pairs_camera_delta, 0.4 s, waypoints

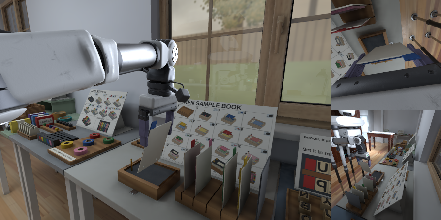R -23 72 502, -7 96 27, -59 18 -79, 100. Base. Camera 392, -1 -98 -21

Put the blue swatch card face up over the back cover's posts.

position x=-47 y=-4 z=+114 rotation rx=+7.2 ry=-3.1 rz=+9.2 grip=-4 | base forward=+0 left=+0 turn_left=+0.0
